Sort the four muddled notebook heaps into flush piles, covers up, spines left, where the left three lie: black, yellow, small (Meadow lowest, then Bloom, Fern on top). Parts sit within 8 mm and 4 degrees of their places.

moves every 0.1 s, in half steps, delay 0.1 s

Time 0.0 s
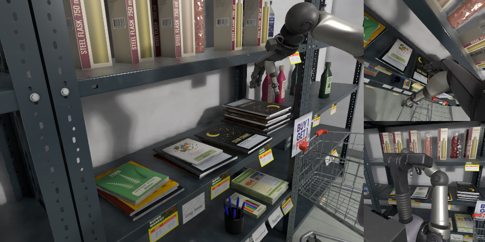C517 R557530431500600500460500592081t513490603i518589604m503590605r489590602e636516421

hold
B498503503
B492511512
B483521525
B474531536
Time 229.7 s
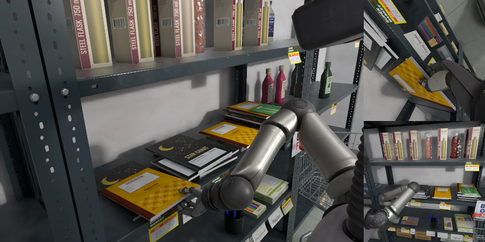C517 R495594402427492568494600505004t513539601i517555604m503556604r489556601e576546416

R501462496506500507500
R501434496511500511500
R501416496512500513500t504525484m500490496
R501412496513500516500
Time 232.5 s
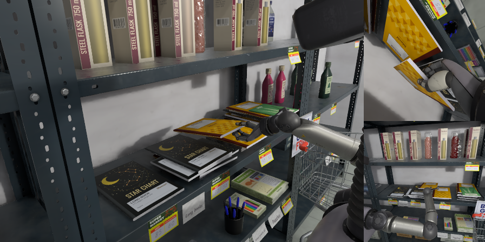C517 R552574480430478568484597515005t513537602i518554605m504556604r490555602e638584402

R644496560
R633496550
R606496536
R577500522
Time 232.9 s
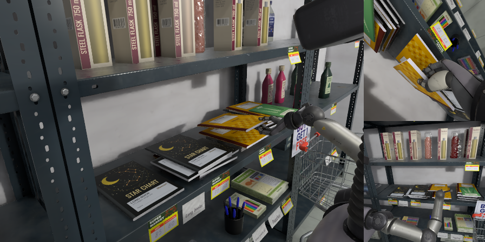C517 R576574490431478569484598515005t513537602i518554605m504556605r490555602e641592397

R541518511497502497500
R515540506491502490500
R501554503486502486500
R497558501485500484500
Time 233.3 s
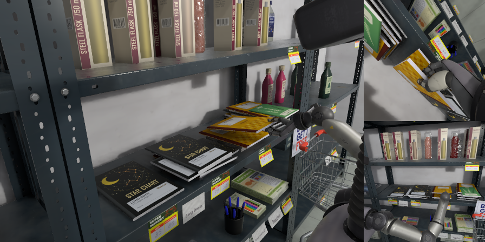C517 R584577493431481569487598514005t513537602i518554605m504556605r490555602e641593395

R496540499489500489500
R496522499494500493500t503522487i499487495m500493497
Rt501507497i500495499m500498499r500499500
Rt500498500i500501500m500501500r500501500
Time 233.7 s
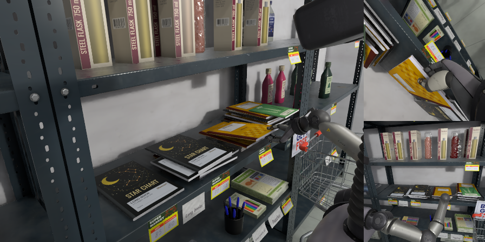C517 R584586493430492571494600506004t513538602i518555605m504555605r490555602e641592396

Rt500497500i500502500m500502500r500502500
Rt500496500i500503500m500503500r500503500
Rt500496501i500503500m500504500r500504500
Rt499488502i500505500m500506500r500505500
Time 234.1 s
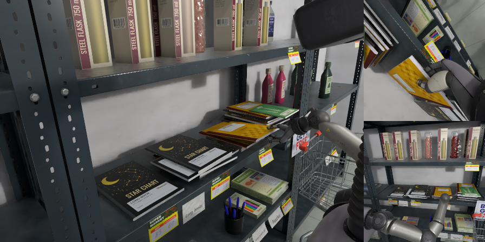C517 R584586493430492571494600506010t513535602i518558605m503558605r490557602e641592396

Rt499487502i499505500m500506500r500504500
Ri499504499
Rt500493501i499502500m500501501r500501500
Rm500499500r499501500
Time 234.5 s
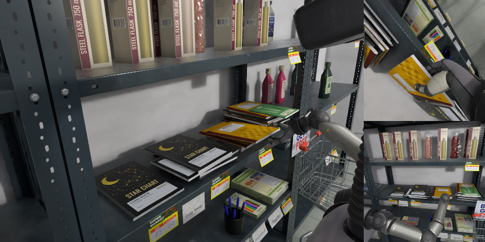C517 R584586493430492571494600506030t512522604i518565605m503565605r490563602e641592396

Rt500498500
R498498499499500497500i500498500
R498502499493500491500r500499500
R496504500483500483500
R492510504471500470500i500498500m500498500
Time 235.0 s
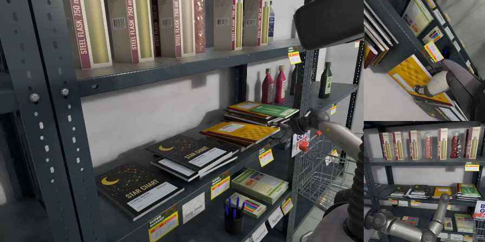C517 R584586493430493571495600506032t513520604i517565605m503565605r489564602e641592396

R491514507458500459500i500498500
R488518508451500449500i500498500
R488518508451500449500i500498500
R489514507459500457500
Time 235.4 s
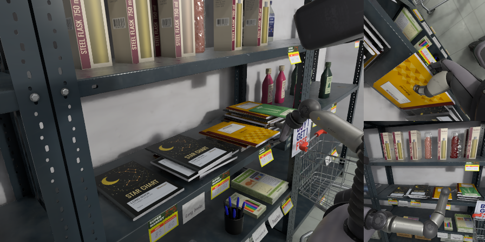C517 R583590494431524569517597483031t513520604i517563605m503564605r489564602e637581404

R492510505470500467500r501499500
R498506499482502480500m500498500r500497500
R505502491491502490500m500496500r500496500
R515500484i500499500
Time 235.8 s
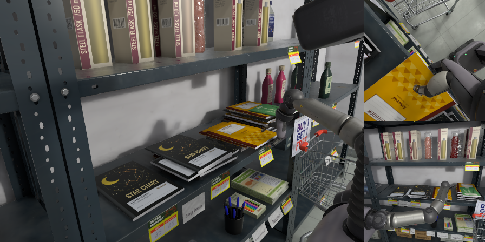C517 R582593495439551560537586464030t513520604i517562605m503563605r490563602e627569411

R522498476i500497500
R526498471
R528498470
R521498478
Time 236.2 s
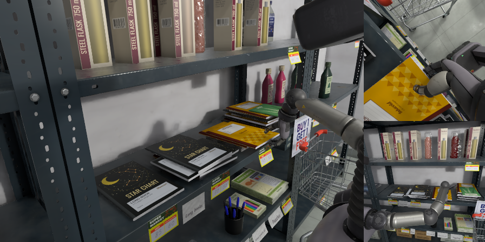C517 R585594492441553560538585462027t513520604i517560605m504559605r489560602e630572409

R511498487
hold
hold
hold
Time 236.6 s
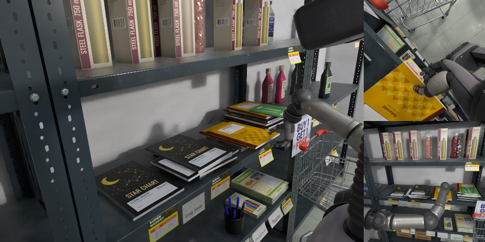C517 R588593489440553560538585462027t513520604i517559605m504559605r489560602e633575407

R502452467508500507500
R505408436517498517500
R495390423523500524500
R481408437523500524500
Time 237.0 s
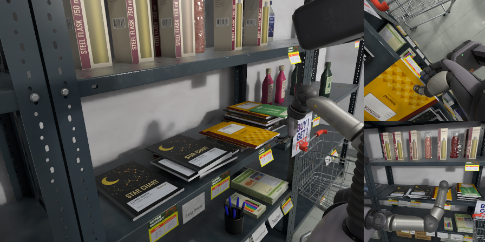C517 R588584483437546563533589468027t513520604i517559605m504559605r489560602e635577405

R475444463515500516500
R483472483
hold
hold
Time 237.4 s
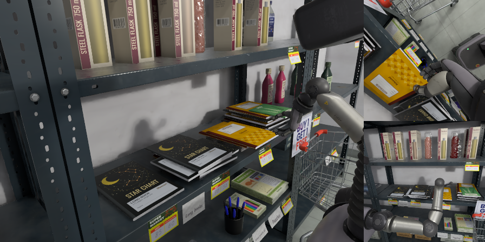C517 R585575477434535567525594475027t513520604i517559605m504559605r489559602e637582403

hold
R475500480
R450504458
R422506434
R406506420
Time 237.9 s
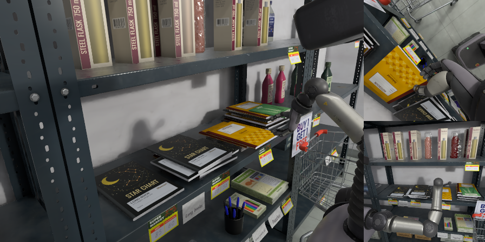C517 R583574476434535566524594475027t513520604i517559605m504559605r489559602e637582403

R391508408
R380508399
R368510391
R362510384
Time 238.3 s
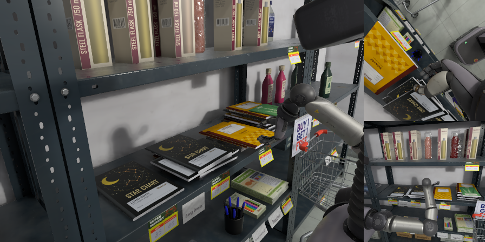C517 R567576462434535567525594476027t513520604i517559605m504559605r489559602e636580404

R356510378
R353512374
R352512372e402390540
R351512374e376388535
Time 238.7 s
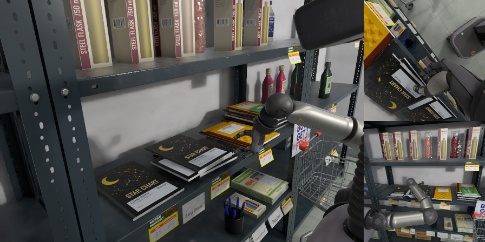C517 R540578440434535567525594476027t513520604i517559605m504559605r489559602e628566410

R355512375
R357512380
R366510386
R374508393
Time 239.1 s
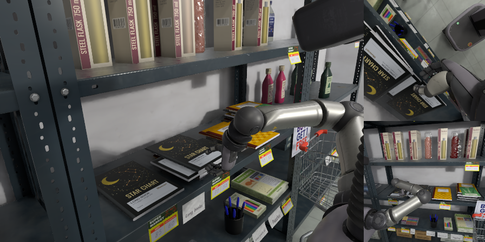C517 R515580420434535567525594475027t513520604i517559605m504559605r489559602e605547415

R386506404
R398506413
R416506428e396478470
R434504443e418488474
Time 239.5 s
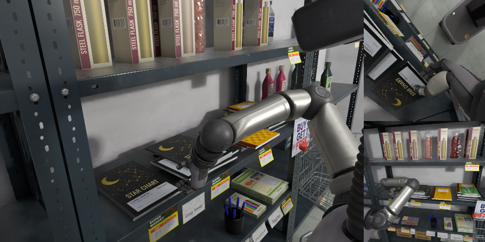C517 R497582405434535567525594475027t513520604i517559605m504559605r489559602e580536410

R460502464e451496484
hold
R496498494
hold
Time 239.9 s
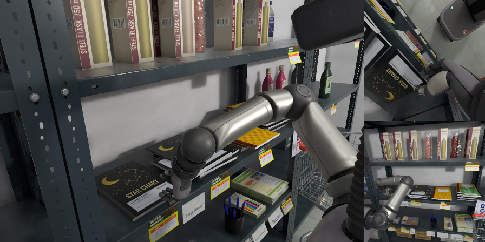C517 R486582396434535566525594475027t513520604i517559605m504559605r489559602e569534407

hold
hold
B502495500
B504486500
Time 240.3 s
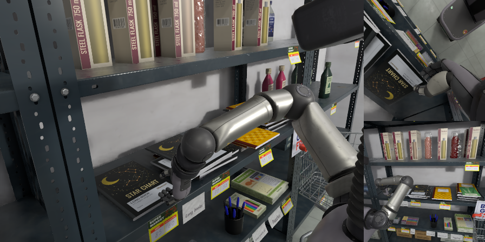C517 R486582396434535566525594475027t513520604i517559605m504559605r489559602e569534407

B507475500
B510465500
B513456500
B515448501
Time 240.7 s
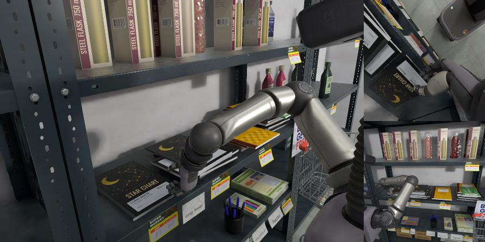C517 R491582406434535566525594476027t513520604i517559605m504559605r489559602e574534415

B516442501
B518437500
B519434500
B519433501
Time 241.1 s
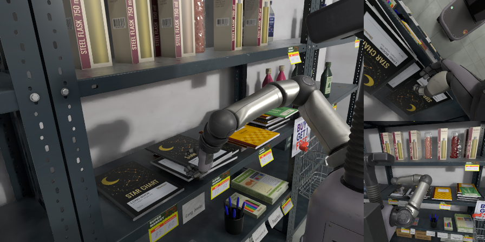C517 R504582429434535566525594476027t513520604i517559605m504559605r489559602e586534437

B519434501
B518436500
B517440500
B516445501
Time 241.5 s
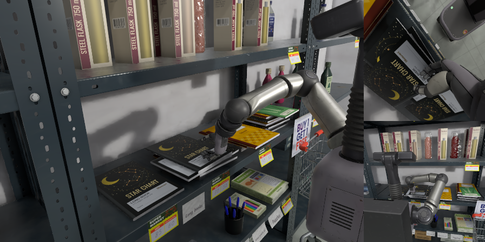C517 R518582454434535566525594475027t513520604i517559605m504559605r489559602e600534462

B514452501
B511460500
B509470500
B506480500
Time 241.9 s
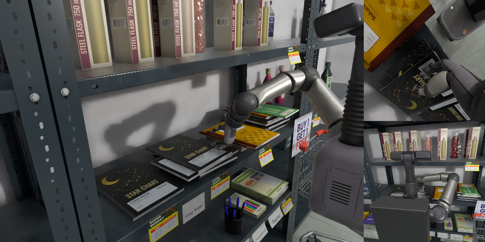C517 R528582472433535566525594475027t513520604i517559605m504559605r489559602e610534481

B503490500
hold
hold
hold
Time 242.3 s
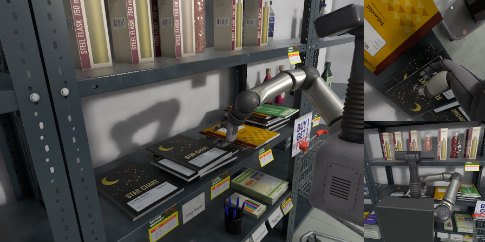C517 R529582475433535566525594476027t513520604i517559605m504559605r489559602e613534486

hold
R478500509507484486500
R451500516518468470500
R419500527530448454500
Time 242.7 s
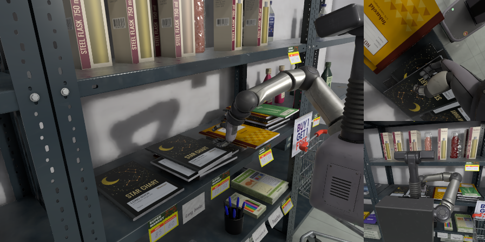C517 R528582476432536564529593479027t513520604i517559605m504559605r489559602e612534486

R399500535539434446500
R385500540548420441500
R374498545555410439500
R367498546561402440500
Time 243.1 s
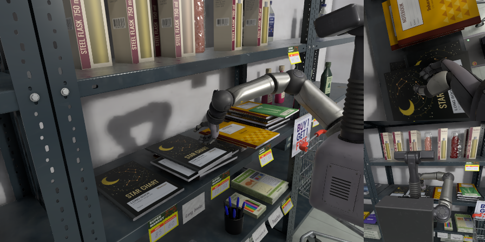C517 R510583482424547544559579517027t513520604i517559605m504559605r489559602e599536481

R365500548566396444500
R367500546565396452500
R374500545564398460500
R386500541559406469500
